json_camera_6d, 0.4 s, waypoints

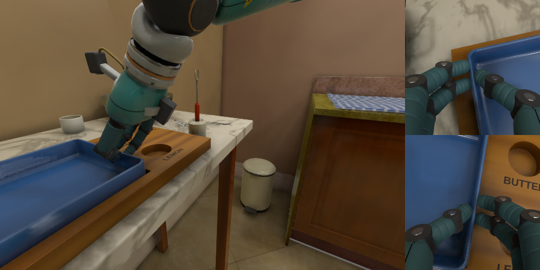R -138 26 291, -50 67 54, 29 -46 84, 3, tips 0 -9 146, 12 13 146, -12 9 146. L -340 88 125, -64 50 59, 64 -8 77, 3, tips 0 10 146, 12 -11 146, -12 -8 146. Base. Head -46 20. Camera 1073, 0 -94 -34
{"right": {"position": [-0.138, 0.026, 0.291], "rotation": [-0.815, -0.578, -0.040, 0.287, -0.463, 0.839], "gripper": 0.003, "thumb": [0.000, -0.009, 0.146], "index": [0.012, 0.013, 0.146], "middle": [-0.012, 0.009, 0.146]}, "left": {"position": [-0.340, 0.088, 0.125], "rotation": [-0.433, -0.861, 0.266, 0.638, -0.084, 0.766], "gripper": 0.003, "thumb": [0.000, 0.010, 0.146], "index": [0.012, -0.011, 0.146], "middle": [-0.012, -0.008, 0.146]}, "base": [0.000, 0.000, 0.000], "head": [-0.801, 0.352]}

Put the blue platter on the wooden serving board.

{"right": {"position": [-0.137, 0.027, 0.292], "rotation": [-0.817, -0.575, -0.037, 0.287, -0.463, 0.839], "gripper": 0.029, "thumb": [0.000, -0.024, 0.145], "index": [0.012, 0.023, 0.146], "middle": [-0.012, 0.021, 0.146]}, "left": {"position": [-0.339, 0.088, 0.125], "rotation": [-0.433, -0.861, 0.267, 0.638, -0.083, 0.765], "gripper": 0.026, "thumb": [0.000, 0.023, 0.145], "index": [0.012, -0.021, 0.147], "middle": [-0.012, -0.021, 0.146]}, "base": [0.000, 0.000, 0.000], "head": [-0.800, 0.352]}
